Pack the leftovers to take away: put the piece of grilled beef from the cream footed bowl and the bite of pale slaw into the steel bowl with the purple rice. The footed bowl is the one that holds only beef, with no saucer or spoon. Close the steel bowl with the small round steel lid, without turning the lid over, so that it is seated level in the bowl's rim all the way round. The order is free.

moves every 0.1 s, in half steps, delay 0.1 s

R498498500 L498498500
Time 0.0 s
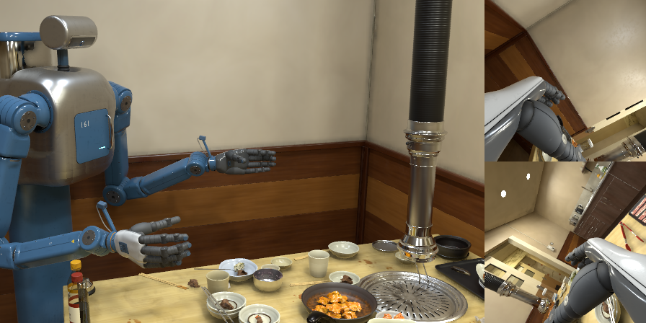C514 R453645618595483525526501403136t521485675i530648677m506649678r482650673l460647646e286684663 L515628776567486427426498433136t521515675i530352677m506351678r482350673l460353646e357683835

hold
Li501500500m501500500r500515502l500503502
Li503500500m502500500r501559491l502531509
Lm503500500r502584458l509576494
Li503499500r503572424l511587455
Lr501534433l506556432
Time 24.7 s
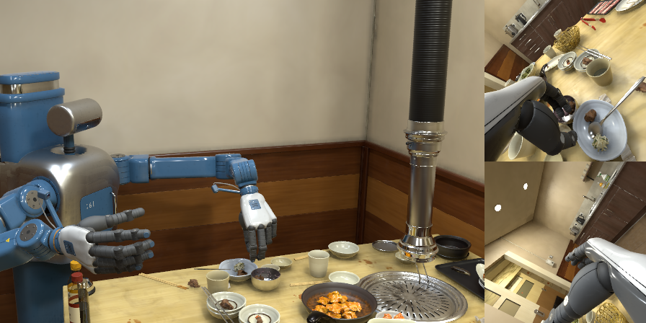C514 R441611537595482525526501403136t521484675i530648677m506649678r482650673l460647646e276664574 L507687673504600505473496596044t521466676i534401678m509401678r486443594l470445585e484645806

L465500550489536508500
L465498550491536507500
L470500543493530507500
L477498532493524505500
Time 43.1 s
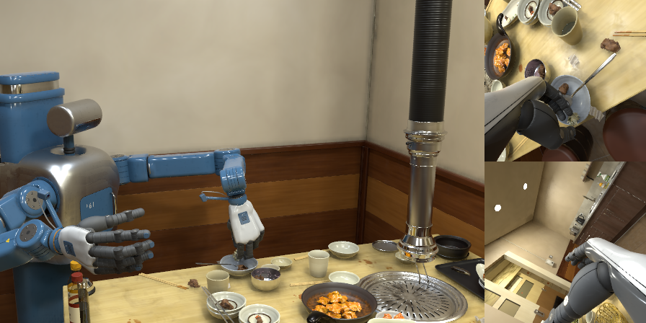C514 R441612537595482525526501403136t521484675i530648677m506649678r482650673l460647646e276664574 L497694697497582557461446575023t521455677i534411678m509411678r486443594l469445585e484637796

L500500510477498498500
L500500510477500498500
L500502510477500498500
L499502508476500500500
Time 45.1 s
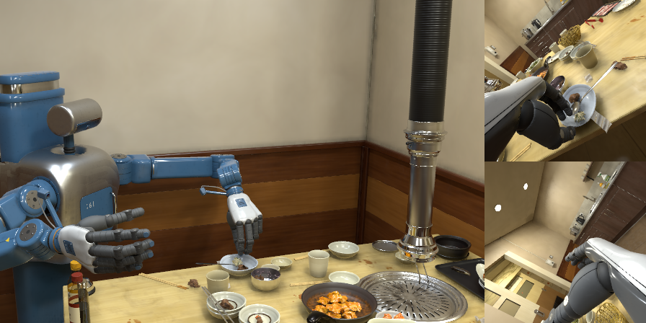C514 R441611537595482525526501403136t521484675i530648677m506649678r482650673l460647646e276664574 L498696700508599491463511592023t521455677i534411678m509411678r486443594l469445585e475656843

L502508512466504491500e465534562
L503510506473502494500
L501506492483502497500
L499502480
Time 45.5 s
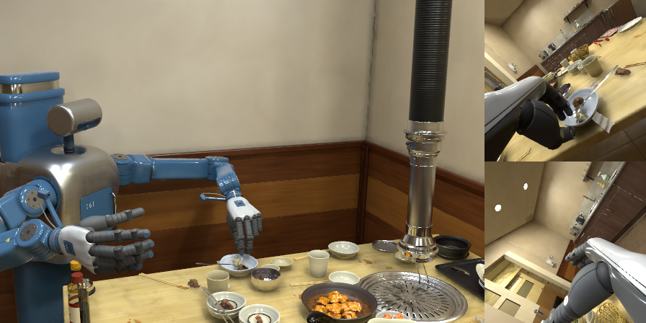C514 R441611537595482525526501403136t521484675i530648677m506649678r482650673l460647646e276664574 L499697700513594468467534588023t521455677i534411678m509411678r486443594l469445585e468662856

L496500472
L498498474
L498498476498500500500
L499498478
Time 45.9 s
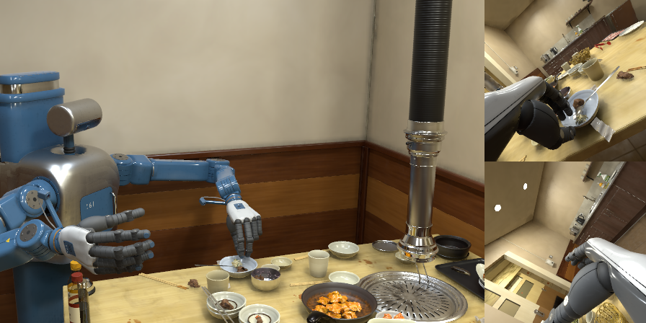C514 R441612537595482525526501403136t521484675i530648677m506649678r482650673l460647646e276664574 L499698695513593466467537587023t521456677i534411678m509411678r486443594l469445585e470664853

L498498488
hold
hold
hold
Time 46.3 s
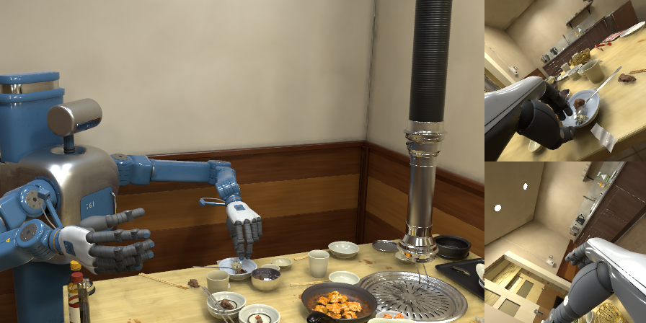C514 R441611537595482525526501403136t521484675i530648677m506649678r482650673l460647646e276664574 L499697692513593465467537587023t521456677i534411678m509411678r486443594l469445585e471665850

L490492516
L478488526500504500500
L455490525500512500500
L434496517500520500500
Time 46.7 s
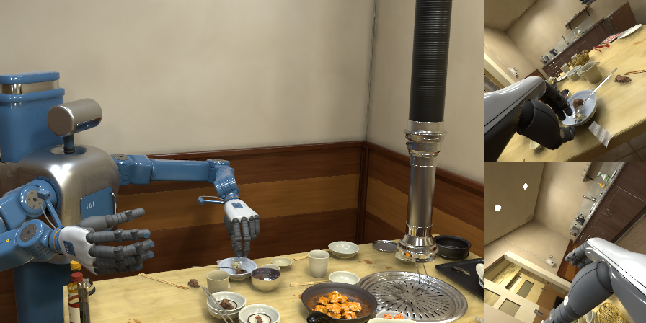C514 R441611537595482525526501403136t521484675i530648677m506649678r482650673l460647646e276664574 L496696695512593465469537587023t521456677i533411678m509411678r486443594l469445585e470664853

L421502511500526500500e492490515
L420506507500526502500e495492509
L427512501500518502500e498502502
L439522496
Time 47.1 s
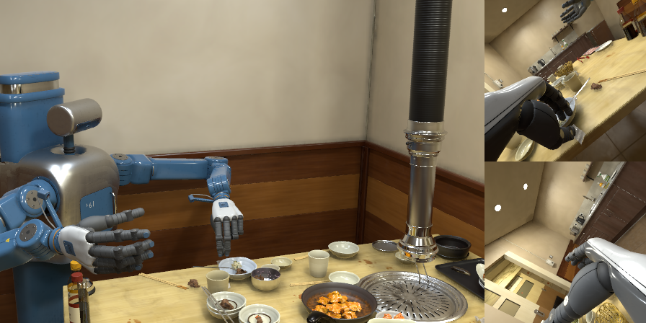C514 R441611537595482525526501403136t521484675i530648677m506649678r482650673l460647646e276664574 L479697697507593463485538591023t521456677i534411678m509411678r486443594l469445585e468662857

L459526494
L481526495
L498522500
L509516503
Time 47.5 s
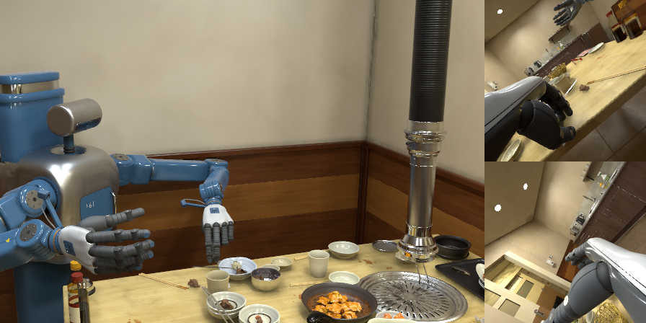C514 R441611537595482525526501403136t521484675i530648677m506649678r482650673l460647646e276664574 L472703696506593463486537592023t521456677i534411678m509411678r486443594l469445585e468665856

L515506506
L517500505
L517496505
L517498505
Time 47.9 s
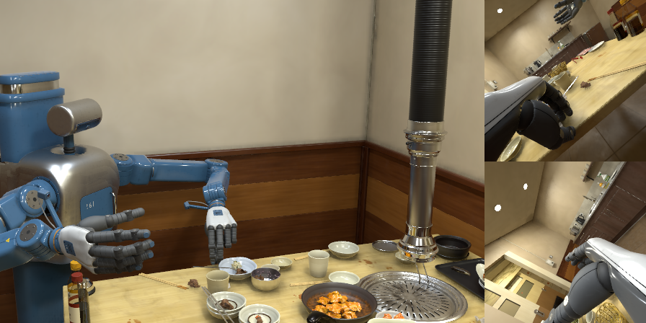C514 R441611537595482525526501403136t521484675i530648677m506649678r482650673l460647646e276664574 L475704696505593463486537592023t521456677i534411678m509411678r486443594l469445585e467666857

L517498507
L515498506
L509496505
hold
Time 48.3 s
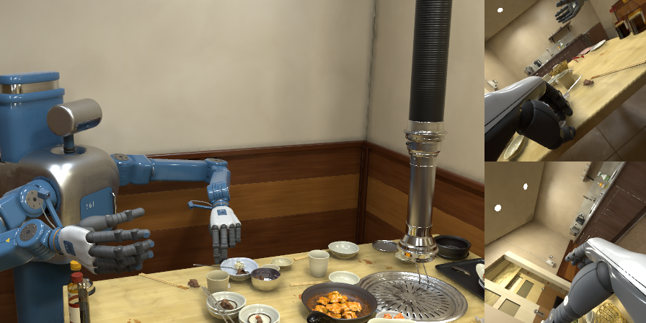C514 R441611537595482525526501403136t521484675i530648677m506649678r482650673l460647646e276664574 L479704697505593463486537592023t521456677i534411678m509411678r486443594l469445585e467665857

L500498502
hold
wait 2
L495484505
L491466507504502499500
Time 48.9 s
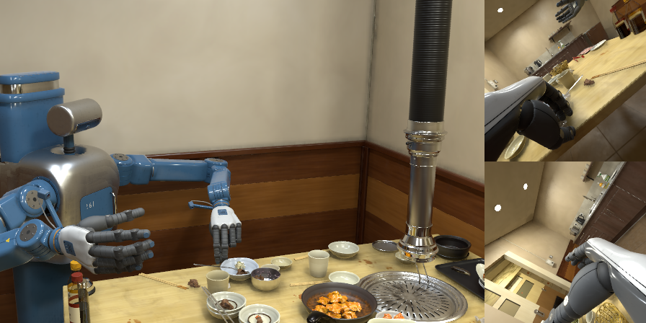C514 R441611537595482525526501403136t521484675i530648677m506649678r482650673l460647646e276664574 L479704697505593463486537592023t521456677i534411678m509411678r486443594l469445585e467665858

L500446502512508500500
L517436491520514501500e533450452
L543446477527518502500
L563464466529518504500
